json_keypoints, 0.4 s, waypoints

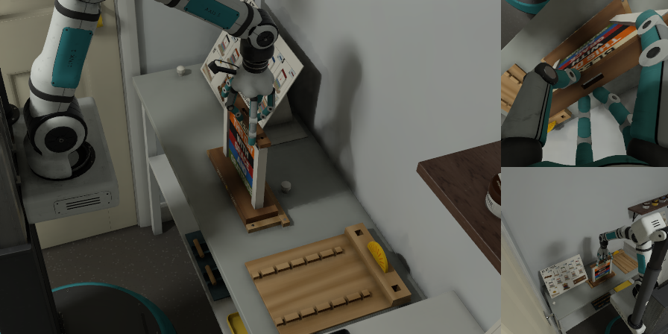R 518 49 268, -3 6 -100, 100 7 -3, 25, tips 0 -23 147, 89 -29 145, 12 16 146, -12 16 146, -89 -29 145. Base. Camera 55 -1212 1360, 26 68 -69, 95 -32 4
{"arm": {"points": [521.6, 41.8, 388.2, 495.1, 47.4, 269.1, 540.0, 50.5, 267.8], "thumb": [0.0, -22.6, 147.1], "index": [89.5, -29.2, 144.7], "middle": [11.7, 15.6, 145.9], "ring": [-11.7, 15.6, 146.0], "little": [-89.1, -29.2, 144.9]}, "base": [0.0, 0.0, 0.000]}

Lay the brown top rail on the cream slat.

{"arm": {"points": [521.4, 41.8, 383.1, 502.7, 47.9, 263.8, 532.3, 49.9, 263.0], "thumb": [0.0, -3.3, 136.5], "index": [89.9, -29.3, 144.5], "middle": [15.6, 2.5, 141.3], "ring": [-16.1, 2.5, 141.7], "little": [-89.7, -29.4, 144.7]}, "base": [0.0, 0.1, 0.000]}
